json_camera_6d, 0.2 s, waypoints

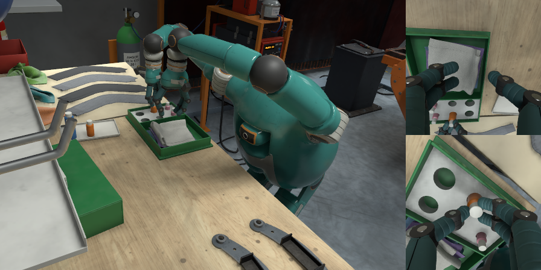R -195 -130 1342, -7 86 51, 33 -47 82, 9, tips 0 -12 144, 12 14 146, -12 13 146. L -107 -78 1101, -18 85 50, -85 13 -52, 39, tips 0 29 145, 12 -28 146, -12 -28 146. Base. Camera 654, 7 -86 -51
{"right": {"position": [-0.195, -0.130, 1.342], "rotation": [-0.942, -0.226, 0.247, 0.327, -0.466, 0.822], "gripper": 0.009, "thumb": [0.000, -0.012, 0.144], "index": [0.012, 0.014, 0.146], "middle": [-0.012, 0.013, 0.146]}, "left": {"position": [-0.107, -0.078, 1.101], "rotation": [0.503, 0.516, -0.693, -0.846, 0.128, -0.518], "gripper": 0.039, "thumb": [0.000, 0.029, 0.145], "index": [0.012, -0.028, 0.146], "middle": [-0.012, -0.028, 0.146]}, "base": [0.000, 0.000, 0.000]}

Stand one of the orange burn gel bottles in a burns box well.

{"right": {"position": [-0.195, -0.130, 1.342], "rotation": [-0.942, -0.226, 0.247, 0.327, -0.465, 0.823], "gripper": 0.000, "thumb": [0.000, -0.008, 0.143], "index": [0.012, 0.010, 0.145], "middle": [-0.012, 0.009, 0.144]}, "left": {"position": [-0.107, -0.078, 1.101], "rotation": [0.502, 0.516, -0.693, -0.846, 0.128, -0.518], "gripper": 0.039, "thumb": [0.000, 0.028, 0.145], "index": [0.012, -0.027, 0.146], "middle": [-0.012, -0.028, 0.146]}, "base": [0.000, 0.000, 0.000]}
